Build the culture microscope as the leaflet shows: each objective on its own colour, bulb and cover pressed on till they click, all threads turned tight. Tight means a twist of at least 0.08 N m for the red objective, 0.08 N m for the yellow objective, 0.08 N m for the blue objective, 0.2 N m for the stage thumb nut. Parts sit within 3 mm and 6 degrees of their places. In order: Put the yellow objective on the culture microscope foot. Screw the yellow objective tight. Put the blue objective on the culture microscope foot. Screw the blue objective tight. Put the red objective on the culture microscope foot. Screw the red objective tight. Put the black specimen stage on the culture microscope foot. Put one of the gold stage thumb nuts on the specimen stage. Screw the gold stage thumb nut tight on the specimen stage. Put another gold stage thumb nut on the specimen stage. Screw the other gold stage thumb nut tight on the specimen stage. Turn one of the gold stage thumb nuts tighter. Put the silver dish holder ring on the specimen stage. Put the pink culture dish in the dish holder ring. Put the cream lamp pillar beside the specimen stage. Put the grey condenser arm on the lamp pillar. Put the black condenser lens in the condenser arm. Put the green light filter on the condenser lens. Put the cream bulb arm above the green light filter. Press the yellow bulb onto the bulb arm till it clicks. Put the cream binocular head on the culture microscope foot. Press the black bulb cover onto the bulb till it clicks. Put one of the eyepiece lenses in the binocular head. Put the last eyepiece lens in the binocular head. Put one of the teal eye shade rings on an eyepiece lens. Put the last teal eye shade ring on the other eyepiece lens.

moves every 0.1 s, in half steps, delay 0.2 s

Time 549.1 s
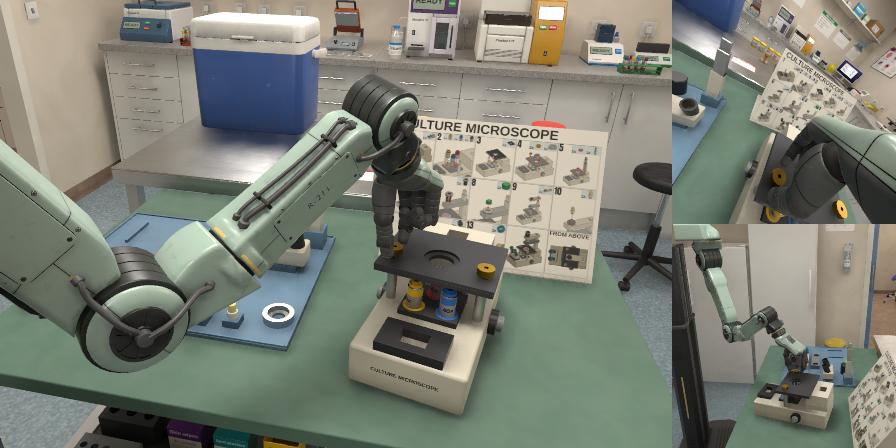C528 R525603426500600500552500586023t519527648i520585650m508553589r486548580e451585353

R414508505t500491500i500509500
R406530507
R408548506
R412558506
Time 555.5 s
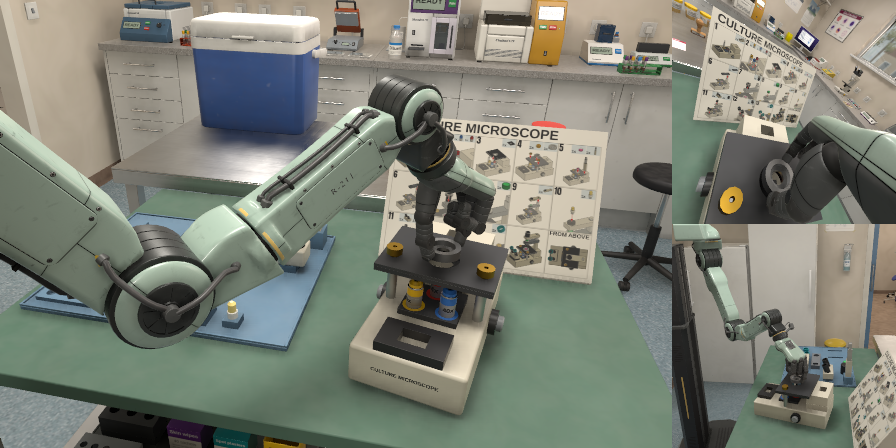C528 R543603425501600502580498559030t518522648i519590650m508554576r486552568e457581357

R500508500499500503500
R500506500
R500506500
R499506498
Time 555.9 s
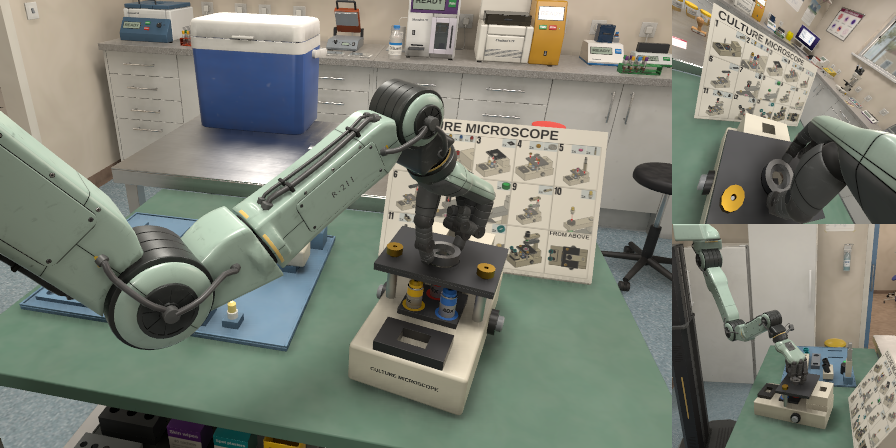C528 R543605425500600502580499559030t518522648i519590650m508554576r486552568e457581357

hold
R500502500
Rt502510499
hold
Rt501505500i501495500
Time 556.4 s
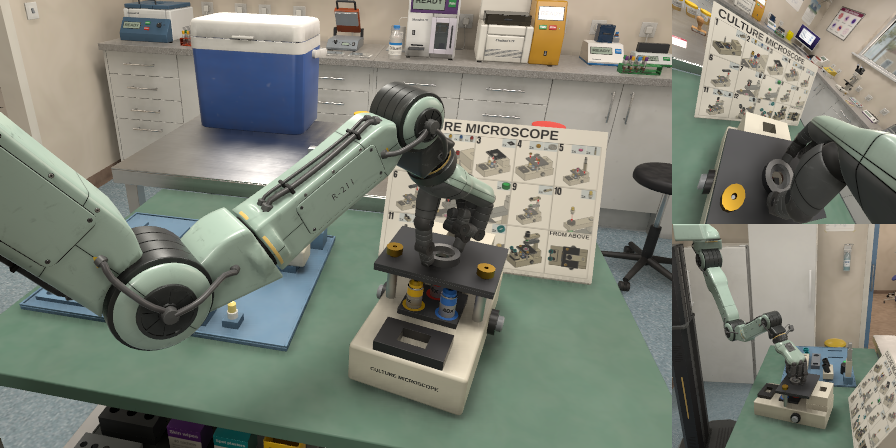C528 R543606425500600502580499559031t518522648i519590650m508554576r486552568e457581356

Rt499500500i499500500
Rt500499500i500501500
hold
Rt500499500i501501500
Rt500498500i500501500
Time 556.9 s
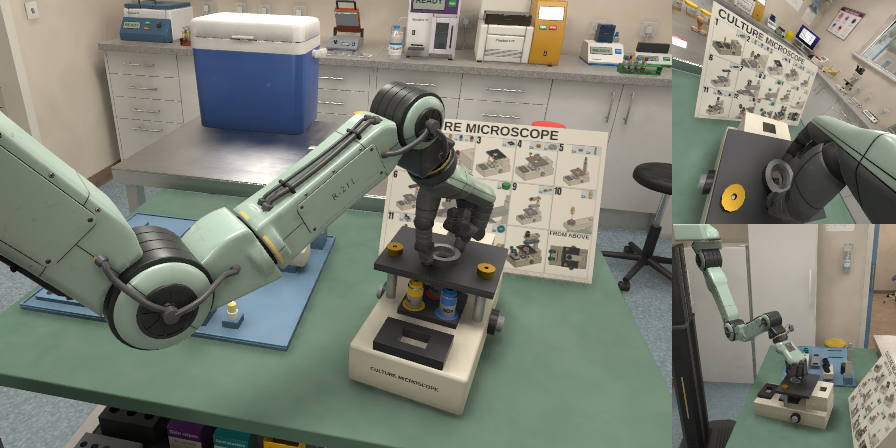C528 R543605425500600502580499560032t518521649i519591650m508554576r486552568e457581356

Rt500494500i500505500m500500501r500500501
Rt500492500i500507500m500499506r500498505
Rt501493500i500507500m500500507r500499506
Rt501495500i500505500m500500507r500499506
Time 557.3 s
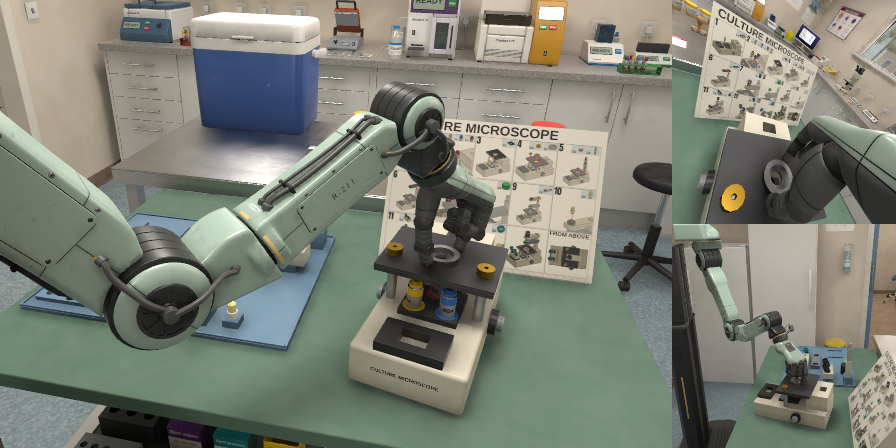C528 R543606425499600502580499559035t518519649i519593650m508554576r486552568e457581357

R500490500m500500507r500499506
R498470501m500499506r500498505
R480458513499500498500t500501500r500498504
R448462530496504497500t500507500i500495500m500500501r500499501
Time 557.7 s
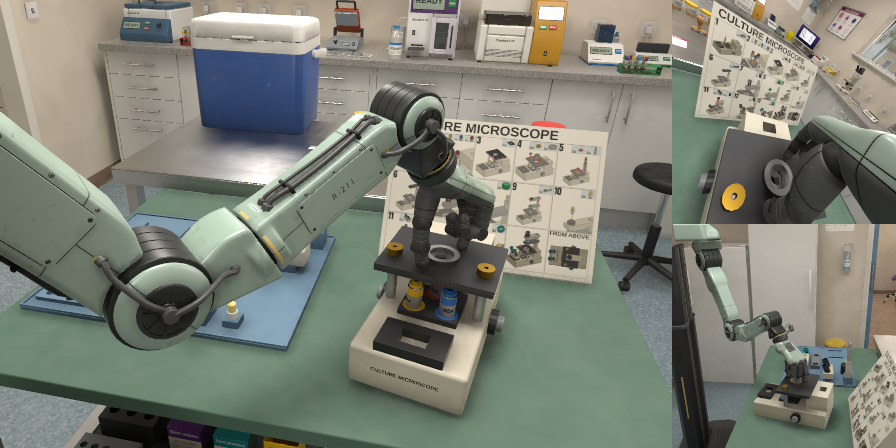C528 R543605425499600502580500560045t519512649i519600650m508553585r487550576e457581357

R419474543496508497500t500502500i500499500m500500501r500500501
R405482552496508497500t500502500i500499500
R400490555495508498500t500499500i500499500
R402494554495508498500i500499500
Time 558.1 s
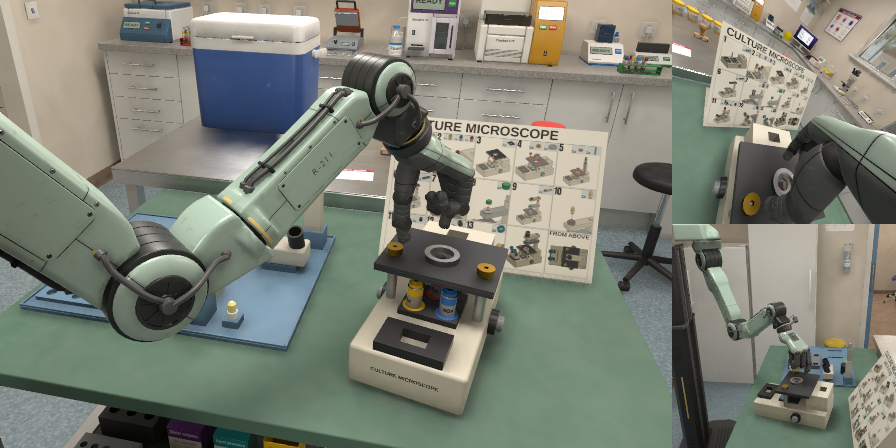C528 R533597430501600500582499557040t520516649i519598650m508552589r487548579e453582360

R405496555495508498500
R405498555496510500500
R402500554496510500500
R402504554495508498500
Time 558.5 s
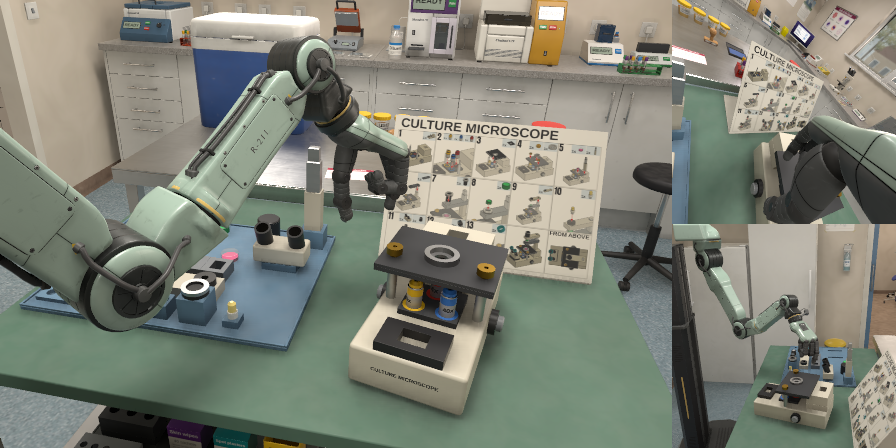C528 R512595442503600497586499552041t520515649i519597650m508552590r487549580e442584366

R402508554495508498500
R404512553495508498500
R406520554496508500500t500503500i500497500
R408528553496508500500t500505500i500495500
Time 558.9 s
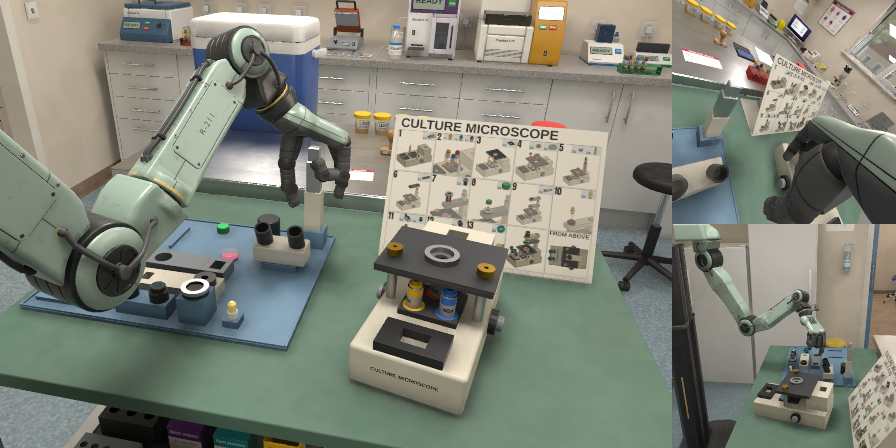C528 R490596454504600493589499545041t519515649i519597650m508552590r487549580e432583373

R409534550496508500500i500495500
R409542550496508497500t500504500i500495500
R414552548496506497500t500499500i500499500
R421562544497506499500t500504500i500495500m500500499r500500499
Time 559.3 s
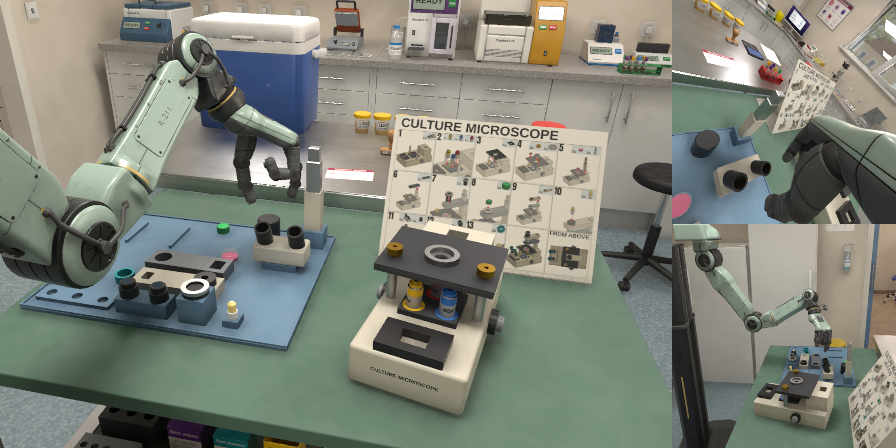C528 R470602465505599489592500539035t520519649i519593650m508552590r487549580e422581380

R434570537498506501500t500501500i500498500m500501500r500499500
R450578529498504501500m500500501
R468572517t500501500m500500501r500500501
R485554506
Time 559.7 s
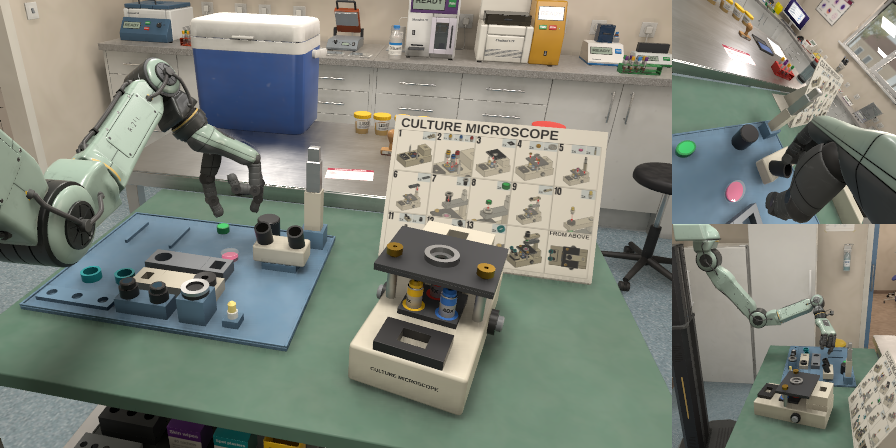C528 R452615475505599486594500534030t519522649i520589650m508552589r487548579e414578385

R496530502
R500512500
hold
hold
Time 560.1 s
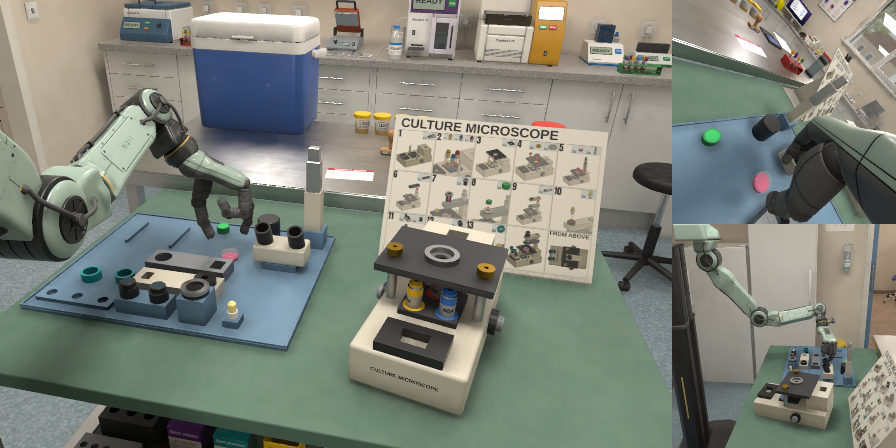C528 R448628477505599485594500534029t520522649i520589650m508552590r487548580e412578386

hold
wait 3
R502514499500502500500
R502528499
R502532499
